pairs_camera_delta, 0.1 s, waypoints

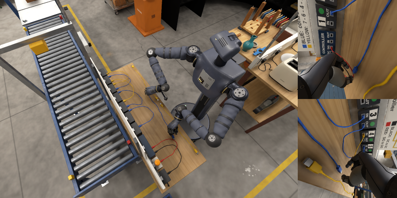R -7 -70 1402, -28 -15 95, -90 39 -20, 14, tips 15 26 125, 15 67 126, 6 43 74, -10 40 66, -21 39 59. L 201 285 1196, 24 91 34, 94 -31 16, 14, tips 15 -26 124, 15 -67 126, 7 -43 74, -10 -40 66, -21 -39 60. Base. Camera 1227, -2 -49 -87

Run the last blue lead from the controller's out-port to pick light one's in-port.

R: position x=-3 y=+17 z=+21 rotation rx=+0.4 ry=-0.2 rz=+0.4 grip=-1 thumb thumb_x=+0 thumb_y=+0 thumb_z=+0 index index_x=+0 index_y=+0 index_z=+0 middle middle_x=+0 middle_y=+0 middle_z=+0 ring ring_x=+0 ring_y=+0 ring_z=+0 little little_x=+0 little_y=+1 little_z=-1 | L: position x=-5 y=+16 z=+23 rotation rx=+0.0 ry=+0.0 rz=+0.1 grip=+1 thumb thumb_x=+0 thumb_y=+0 thumb_z=+0 index index_x=+0 index_y=+0 index_z=+0 middle middle_x=+0 middle_y=+0 middle_z=+0 ring ring_x=+0 ring_y=+1 ring_z=-1 little little_x=+0 little_y=+0 little_z=+0 | base forward=+0 left=+0 turn_left=+0.0
